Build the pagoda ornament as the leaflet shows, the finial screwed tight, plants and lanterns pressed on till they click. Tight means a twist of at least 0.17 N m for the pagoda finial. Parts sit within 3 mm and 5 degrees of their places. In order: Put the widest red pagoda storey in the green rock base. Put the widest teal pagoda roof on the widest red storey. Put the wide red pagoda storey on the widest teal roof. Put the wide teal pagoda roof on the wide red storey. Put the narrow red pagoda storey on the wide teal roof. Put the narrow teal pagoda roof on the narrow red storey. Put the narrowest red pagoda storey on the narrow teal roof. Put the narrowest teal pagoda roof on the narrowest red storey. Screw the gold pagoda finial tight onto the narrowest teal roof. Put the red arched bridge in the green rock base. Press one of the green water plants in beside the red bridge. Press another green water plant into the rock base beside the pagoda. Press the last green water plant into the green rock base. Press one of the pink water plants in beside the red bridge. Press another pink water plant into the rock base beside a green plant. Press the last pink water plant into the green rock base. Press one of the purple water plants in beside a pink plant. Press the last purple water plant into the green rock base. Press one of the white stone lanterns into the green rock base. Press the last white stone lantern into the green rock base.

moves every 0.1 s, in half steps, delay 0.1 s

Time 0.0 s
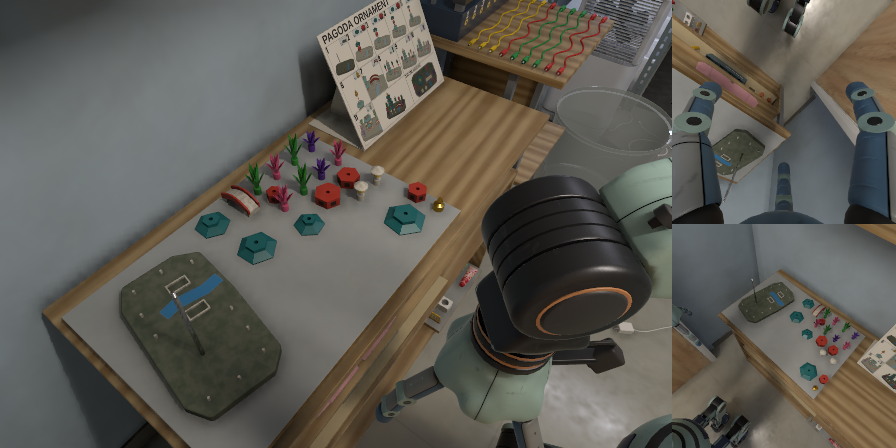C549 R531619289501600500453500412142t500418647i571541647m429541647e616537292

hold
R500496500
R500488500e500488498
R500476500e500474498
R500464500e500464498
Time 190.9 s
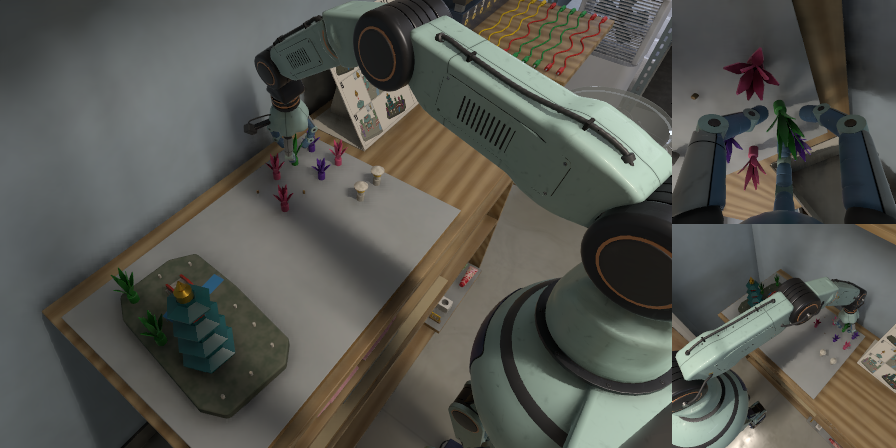C549 R473678462502598520503480598040t500472646i524514646m476514647e521575390

R500526500t500501500i499499500m501499500
R502514500t500504499i495497498m505497498
Rt500502500i498499500m502499500
Rt500504499i495497498m506497498
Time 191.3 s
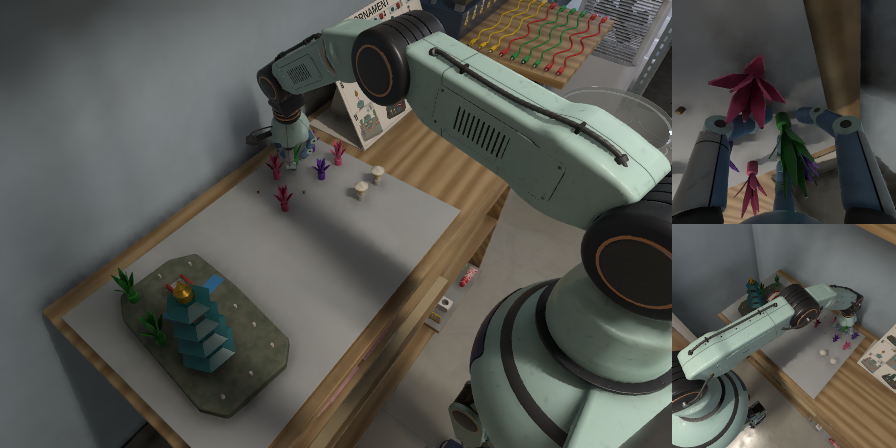C549 R473684462502598520503480598031t500477646i520512646m480511646e520580391

Rt500500501i500500501m500501501
Rt500503499i497499499m503498499
Rt500503500i499499501m502499501
Rt500504500i498499501
Rt500503501i498499501m502499501
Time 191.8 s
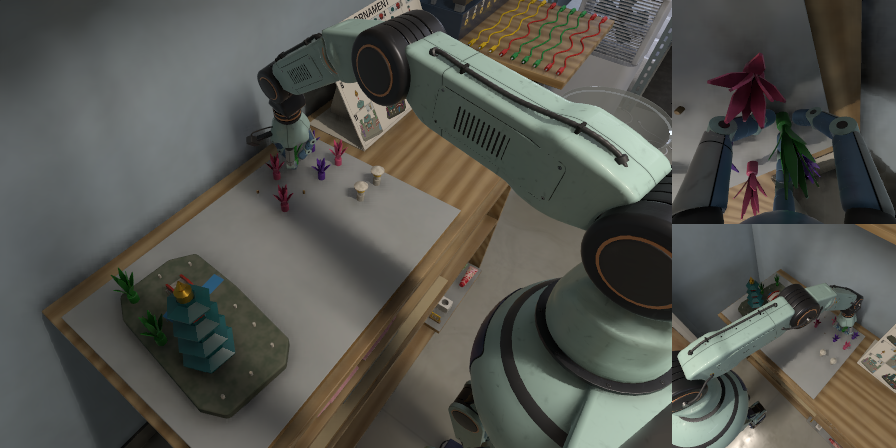C549 R473684462502598520503480598022t500481646i517510645m484509646e520580391

Rt500503501i497498501m504498501
Rt500504500i496498500m504498500
Rt500505500i496498500m505497500
Rt500500499m501499500
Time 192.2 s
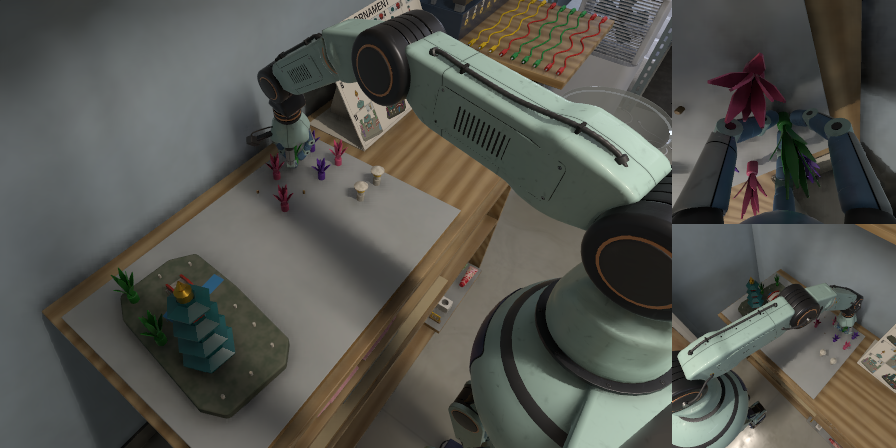C549 R474684462502598520503480598016t500485647i514508647m487508647e520580391

Rt500505497i493496496m508495496
Rt500510494i488493492m514492491
Rt500514493i484491489m518490488
Rt500509496i489494494m512493493
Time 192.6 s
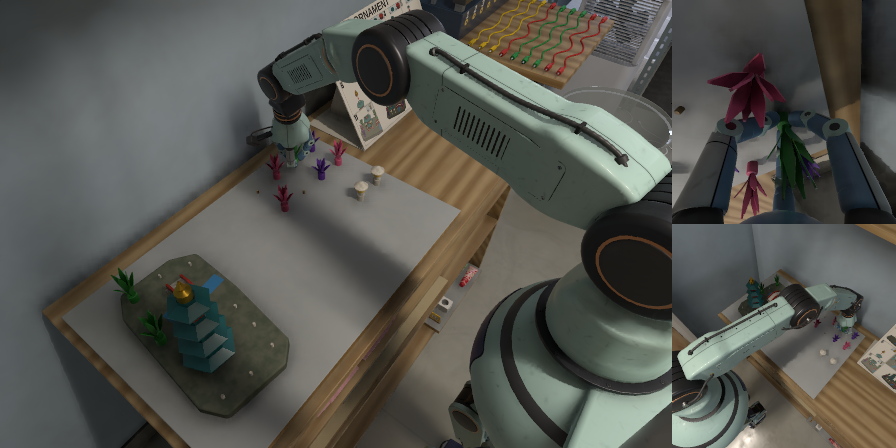C549 R474684462502598520503480598012t500486646i513507646m488507647e520580391

Rm511494494
R498488500
R500466498
R503448488
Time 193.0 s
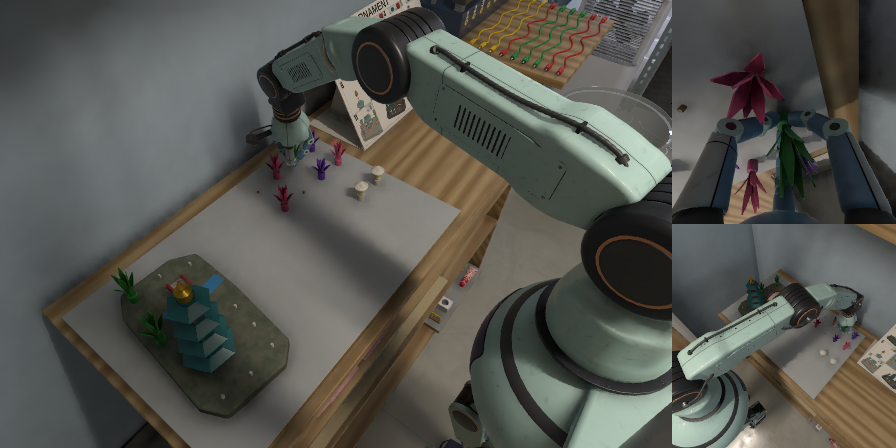C549 R473681462502598520503480598012t500486646i513507646m488506646e520576390

R509444469500498500500t500509496
R516448441500496500500
R521454414t500510496m513493493
R522460394498496500500
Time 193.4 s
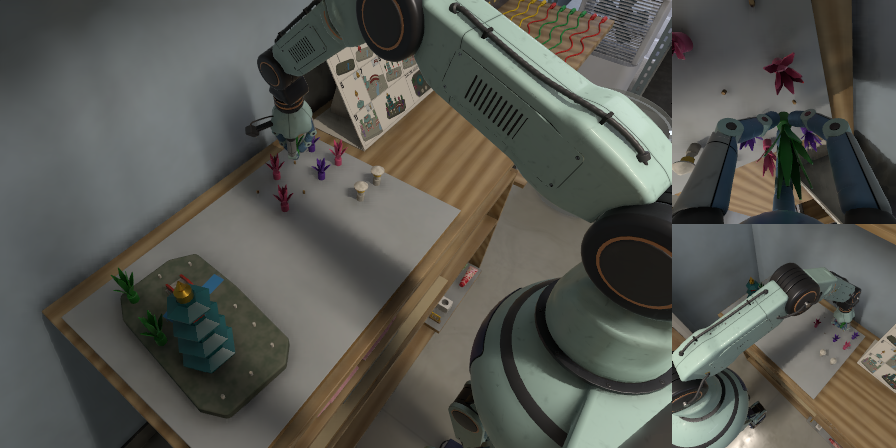C549 R476671452501598521502479598012t500486646i513507646m488506646e521561387

R523468382498494500500t500511495i487493493m514492492
R522476376498494498500t500512494i485492492m516491491
R518484373496494498500i485491491m517491490
R514490373496494500500
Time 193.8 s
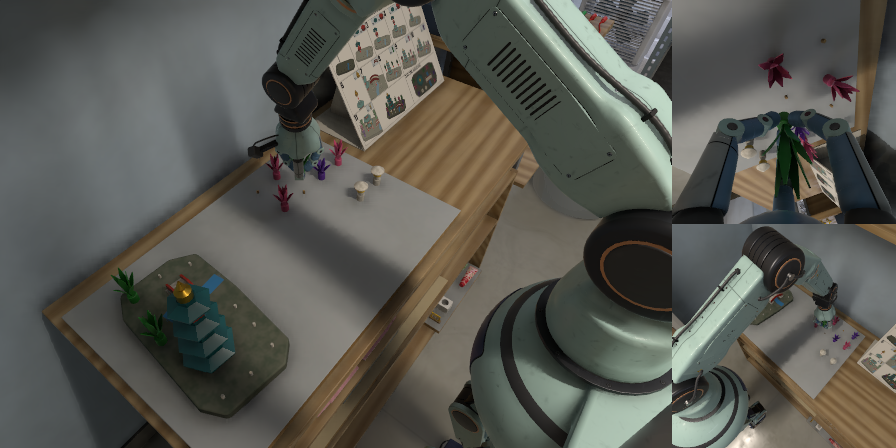C549 R481664426500598521497479598012t500486646i513507646m488507646e522540375

R511496377496494500500
R509498376496494498500
R506500372498492498500
R502504371498492500500
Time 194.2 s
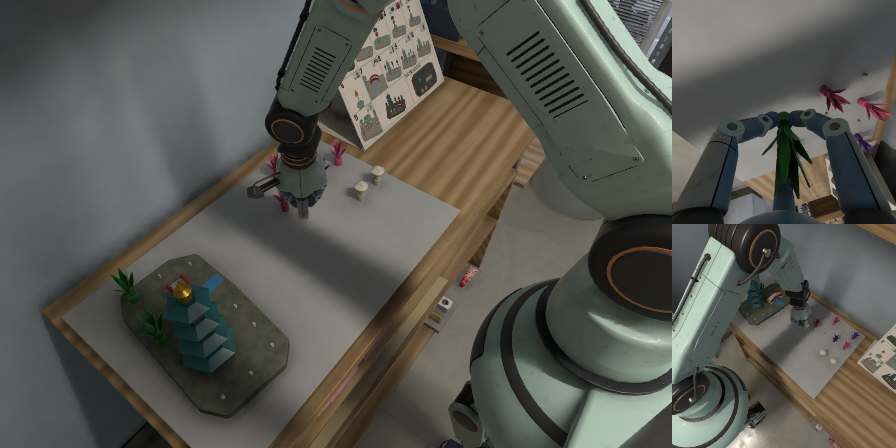C549 R483663398499598519492481598012t500486646i513507646m488507646e522528362

R498506375496494500500t500511494i486493492m514492491
R494508375496494500500t500513493i484492491m516491490
R490510374498492500500
R486512374498492500500t500512494
